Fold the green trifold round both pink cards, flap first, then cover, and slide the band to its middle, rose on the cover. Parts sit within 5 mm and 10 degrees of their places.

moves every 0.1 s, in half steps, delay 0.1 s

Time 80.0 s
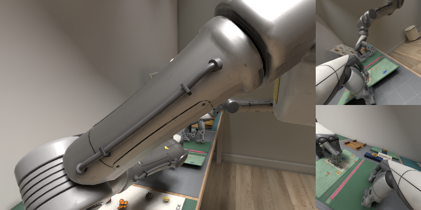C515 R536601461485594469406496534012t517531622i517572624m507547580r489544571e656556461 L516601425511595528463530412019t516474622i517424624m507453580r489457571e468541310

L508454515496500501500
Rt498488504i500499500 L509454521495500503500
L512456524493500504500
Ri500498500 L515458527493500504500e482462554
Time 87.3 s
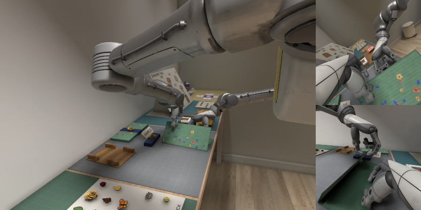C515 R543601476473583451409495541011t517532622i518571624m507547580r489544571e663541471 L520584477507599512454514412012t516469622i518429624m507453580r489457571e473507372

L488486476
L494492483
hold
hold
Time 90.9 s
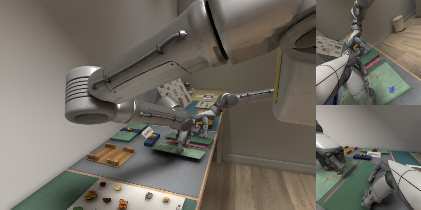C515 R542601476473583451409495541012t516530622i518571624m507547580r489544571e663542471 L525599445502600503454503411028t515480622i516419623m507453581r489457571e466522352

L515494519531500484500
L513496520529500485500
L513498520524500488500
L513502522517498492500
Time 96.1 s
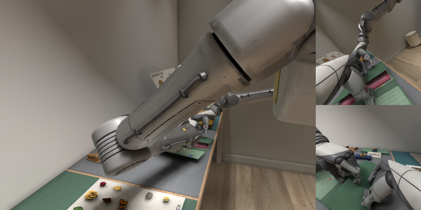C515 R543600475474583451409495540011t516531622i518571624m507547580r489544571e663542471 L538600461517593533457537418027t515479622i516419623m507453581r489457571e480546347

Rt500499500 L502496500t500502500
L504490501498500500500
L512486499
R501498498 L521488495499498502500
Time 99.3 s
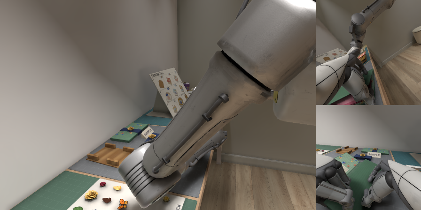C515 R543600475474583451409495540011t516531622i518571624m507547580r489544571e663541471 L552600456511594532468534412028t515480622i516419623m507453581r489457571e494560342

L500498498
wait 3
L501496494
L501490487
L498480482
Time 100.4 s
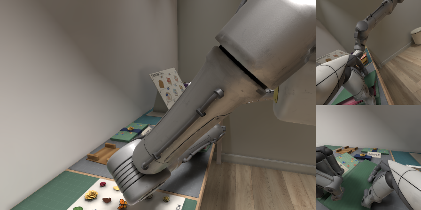C515 R543601475474583451409495540012t516531622i518571624m507547580r489544571e663542471 L550593452512594531466533412024t515477622i517422623m507453581r489457571e489557340

R499502496t500499501 L441458469496512501500i500503500m500500499r500500499
L428472463496510501500t500500501i500501500r500499500
L419484461498510500500t500499500i500501500r500499500
L415488462498510500500i500499500m500500501r500500501
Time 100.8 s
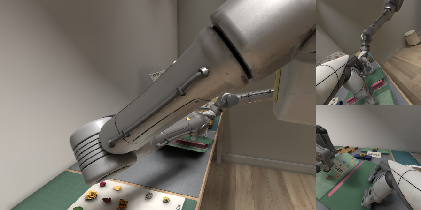C515 R543601475474583451409495541012t516531622i518571624m507547580r489544571e663542471 L537585445514595528458532415020t515475622i517425623m507453580r489456571e474543337

R500502498 L416490464498510500500e437412469
L427500468e451424475
L442512472498504500500e468448479
L462522480
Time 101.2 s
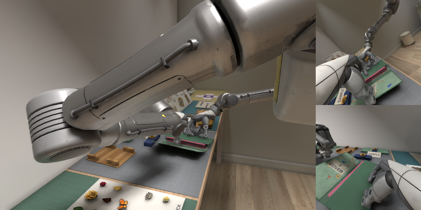C515 R543601475474583451409495541012t516531622i518571624m507547580r489544571e663542471 L520585438515595527454531417020t516474622i517424623m507453581r489456572e461527329

L479524489500502500500
L492516494
L499504496
Rt500499502
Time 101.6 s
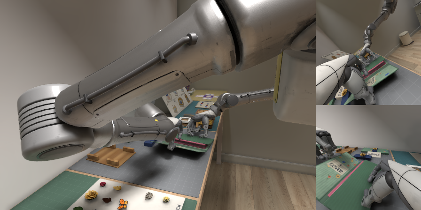C515 R543601475474583451409495541012t516531622i518571624m507547580r489544571e663542471 L516589436515595527453531417020t516474622i517424623m507453581r489456572e460525326

Rt500498502
L500500498
L500508500
L502518500
L502524501
R501504496 L503526503
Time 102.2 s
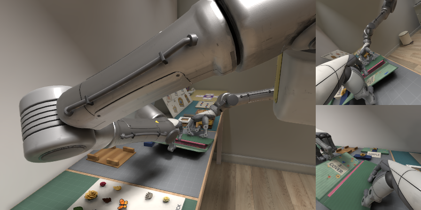C515 R543601475474583451409495541011t516531622i518571624m507547580r489544571e663541471 L516591436515595527453531417020t516474622i517424623m507453581r489456572e460526327

L508518508
L511508514
L510496516
L510488516
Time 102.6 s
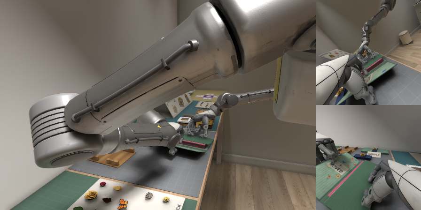C515 R543601475474583451409495541011t516531622i518571624m507547580r489544571e663541471 L517595438515595527453531417020t516474622i517424623m507453581r489456572e462529329

L509478514
L509470514498500500500
L512466518496500501500
L516464523495500503500
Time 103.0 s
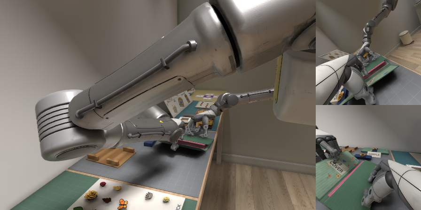C515 R543601475474583451409495541011t516531622i518571624m507547580r489544571e663541471 L519591442515595526453530417020t516474622i517424623m507453581r489456572e462527333

Rt500497501 L519464526493500506500
L519466530493500504500t500498500i500501500
L523472536493500504500t501495500i501505500
Rt499497502 L523476538491500506500
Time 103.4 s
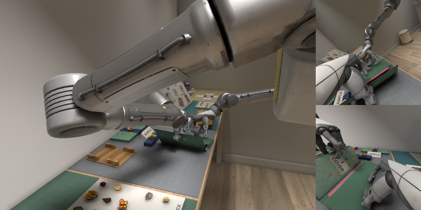C515 R543601475474583451409495540011t517531622i518571624m507547580r489544571e663542471 L523584448513597521452525416019t516474622i517424623m507453581r489456572e462521342

L526480539491500506500t500499500i500501500m500500499r500500499
Rt499496502 L522486542493500506500t500495499i500504499m500500498r500500498
L512492544493500504500t501492498i501507498m500500496r500500497
L500498545495500503500t501492498i501507498r500500497
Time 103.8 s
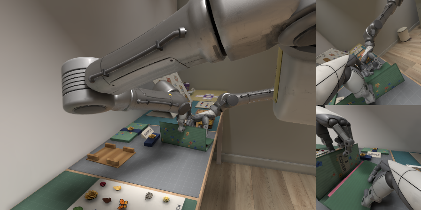C515 R543601475474583451409495541011t516531622i518571624m507547580r489544571e663542471 L528581457509598515451517415013t516470622i518428623m507453580r489456571e465515355

L488502546497500503500t499503501i499498501m500500502r500500502
L484504547t499506502m500500502e519466545
L482506547t499507502m500500503r500500502
L484510545
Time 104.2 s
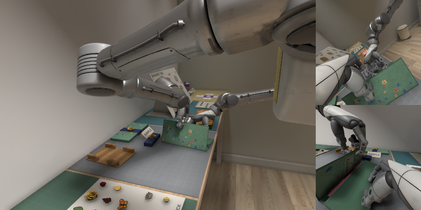C515 R543601475474583451409495541011t516531622i518571624m507547580r489544571e663542471 L526581467507599511451514414010t517468622i518430623m507453579r489457571e469507366

L487512542
L491514539
L495516538m500499500
L500520533t500499499
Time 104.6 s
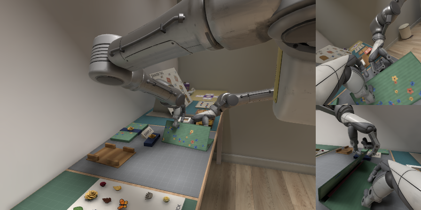C515 R543601475474583451409495541011t516531622i518571624m507547580r489544571e663542471 L523584475508599511451514414014t516472623i518429624m507454580r489457571e474503375

L504520528
L507520521t500498499
L509520514
L509518510t500498500
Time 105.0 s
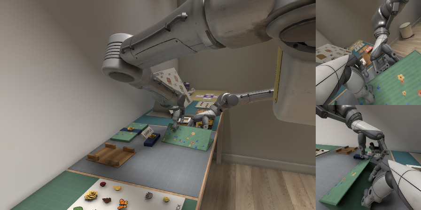C515 R543601475474583451409495541011t516531622i518571624m507547580r489544571e663542471 L523589483508599511451514414014t516471622i518429624m507453580r489457571e481503382

L508516508
L506514507
hold
Rt499495502 Lt500499500
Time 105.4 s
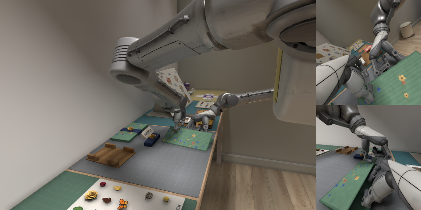C515 R543601475474583451409495541011t516531622i518571624m507547580r489544571e663542471 L525593486507599512451514414013t516470622i518429624m507453580r489457571e484505384

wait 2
R501502498
R501500498
hold
R501498496 Lt500499501
R501496498t499496501 L503500497
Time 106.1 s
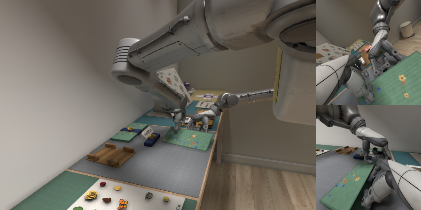C515 R543601475474583451409495541012t516530623i518571624m507547580r489544571e663542471 L525593486507599512451514414012t516469622i518429624m507453580r489457571e485506384

L503502497
R505496503
R508496506t500499500 L501502498t500501500
R506496509t500501499 L501504498
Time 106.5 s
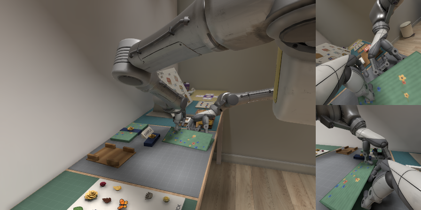C515 R543600476474583451409495540015t516527623i518571624m507547580r489544571e664541471 L525593486507599512451514414011t517468623i518429624m507453580r489457571e485506385

R506498509t501503499 L503504497
R506498507t501503499 L503502497t500502500
R505498505 L504502499
L503502497e511494512
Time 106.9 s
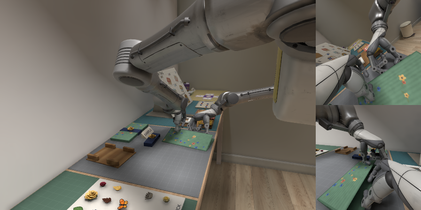C515 R544600478473583451409495540013t516529623i518571624m507547580r489544571e664539473 L525595487507599512451514414012t517469622i518429624m507453580r489457571e486507385

Rt500501500 L503502497e508494506
hold
hold
hold
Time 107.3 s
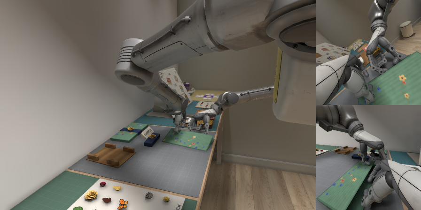C515 R545600479473583451409495540012t516530622i518571624m507547580r489544571e664538473 L525595487507599512451514414013t516470622i518429624m507453580r489457571e487506386

hold
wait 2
L503498493
hold
hold
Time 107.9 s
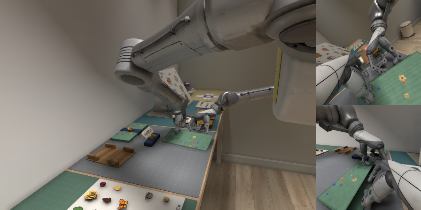C515 R545600479474583451409495540012t516531622i518571624m507547580r489544571e664538473 L525595487507599512451514414013t516470622i518429624m507453580r489457571e486506386

hold
R509496504504504499500
R518494508509508496500
R522488507518510496500 L503502497t500499500
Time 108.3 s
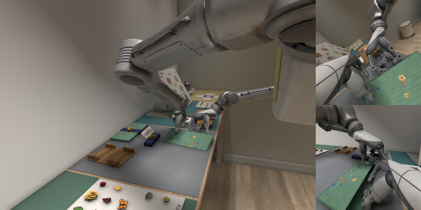C515 R545600479473583452409495541012t516531622i518571624m507547580r489544571e665538472 L525595487507599512451514414013t516470622i518429624m507453580r489457571e486506386

R519480502524510496500 L503506497
R510476489528506498500 L503510497500502502500
R497474478531504499500 L503512497
R476484467520502499500 L503510497
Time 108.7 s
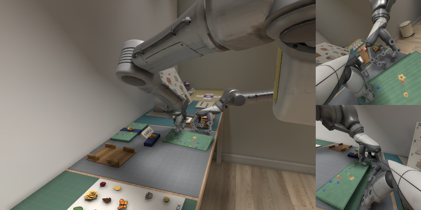C515 R549597481473591467412490546012t516531622i518571624m507547580r489544571e670543464 L526597487507599511450513414012t517469622i518429624m507453580r489457571e487507387

R459496458 L501510496t500501500
R463506465 L501510496
R476510475 L501510496
R489514486 L501506496t499503502
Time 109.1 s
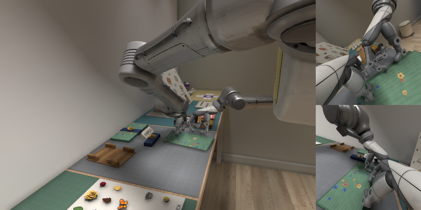C515 R543596474473593476412487546012t516531622i518571624m507547580r489544571e665553457 L526599487507599512450513415010t517467621i518429624m507453580r489457571e489508387

R496518493 Lt499504502
R499518496 L501502496t499505502
R500514498 L501500496t499505502
R500510498 L501492496t499504502
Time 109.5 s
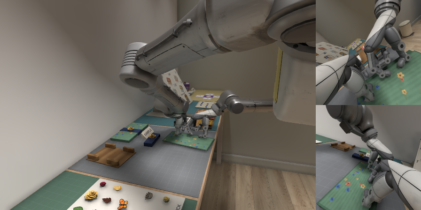C515 R541600472473593475412486546011t516531622i518571624m507547580r489544571e663556455 L526600487507599511450513415011t517468622i518429624m507453580r489457571e489509387

L499480494500500500500t500501501
L493472489496500501500t500498499
Rt500499501 L485468481493500504500
L477470471487500507500
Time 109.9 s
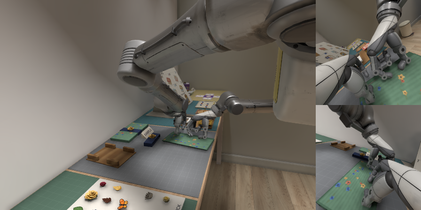C515 R541601472473593475412487546011t517531622i518571624m507547580r489544571e663556455 L525597486506599510450512414014t516471623i518429624m507453580r489457571e488506387

L469476466486500509500
Rt500498501 L477484471487500507500e493462504
L485490481491500504500e499476502
L493492489
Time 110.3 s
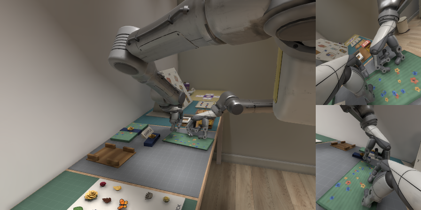C515 R541600472473593475412487546011t517531622i518571624m507547580r489544571e663556455 L519593480501600502450502414013t516470622i518429624m507453580r489457571e484498386

hold
hold
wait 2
Rt500498502
Lt499505504i500491502m500499503r500500501
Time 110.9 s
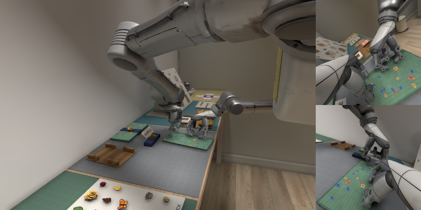C515 R541600472473593475412487546011t517531622i518571624m507547580r489544571e663556455 L518592479500600499449500414013t516470622i518429624m507453580r489457571e483496386

Lt495524511i500469503m498485526r499497516
Lt492544508i502447497m498449541r497471544
Rt500497501 Lt492556491i506449490m499421529r496424543
Lt495543483i507464486m502425503r500413519
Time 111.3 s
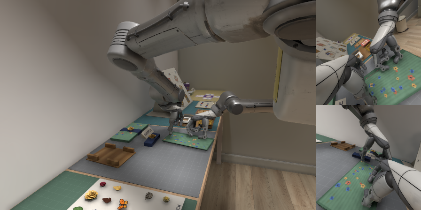C515 R541600473473593475412487546011t516531622i518571624m507547580r489544571e663556455 L518592479500600499449500414086t510504634i518385625m504420619r487441608e483496386

Lt498524485i505482490r502440494
Li502492494m501484493r503476491
Lt500505495m500494497r501488493
Li500499499r501492495
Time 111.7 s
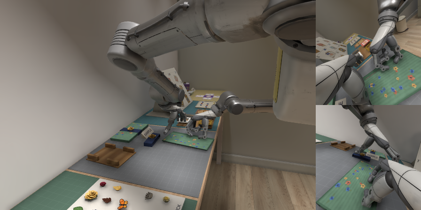C515 R541600473473593475412487546011t516531622i518571624m507547580r489544571e663556455 L518592479500600499449500414104t506538616i525359612m506360613r488363613e483496386

Lt500501499m500499500r500498499
Rt500497501 L501504496t500497502i500503504m500504504r500505505
L499514494t501493504i500507507m500507507r500509509
L498524492t501492508i500510509m500510509r500510509
